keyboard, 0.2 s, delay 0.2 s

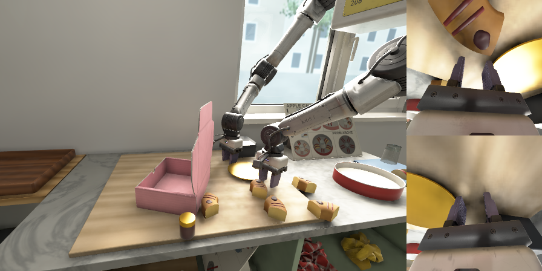R 129 345 771, 0 100 1, -57 -1 82, 38. L 246 345 597, 1 100 -1, -57 1 82, 37. Base. Camera 378, 1 29 96, 100 -3 0

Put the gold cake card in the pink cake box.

R> r12 z2 L> r13 s1 z2
